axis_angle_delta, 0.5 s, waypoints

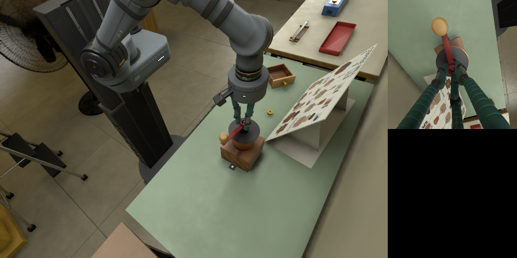R 565 48 214, -1 1 -100, -94 -34 0, 23. Base. Camera 754 -335 759, -46 40 -80, 78 61 -15

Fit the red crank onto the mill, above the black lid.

position: 0.0 0.0 -1.2; rotation: -0.93 -0.36 0.10 0.2; gripper: 1.3
